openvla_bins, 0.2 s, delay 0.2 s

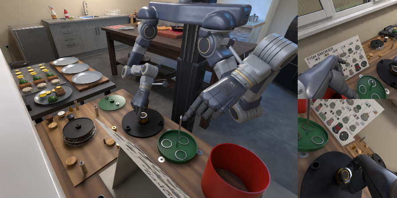R -33 87 820, 0 83 56, -47 49 -73, 31, tips 15 15 125, 15 78 126, 6 44 66, -10 40 58, -22 41 52. L 156 37 480, -21 60 77, 82 -32 48, 72, tips 15 12 123, 15 -106 124, 6 -44 75, -10 -40 66, -21 -39 60. Base. Camera 582, 0 -83 -56

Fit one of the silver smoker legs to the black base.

128 127 128 128 128 128 90 128 128 128 128 129 128 128 128 129 128 128 129 128 128 129 128 128 128 128 128 128 191 128 128 128 128 128 128 128 128 128 128 128 128 128 128 128 128 128 128
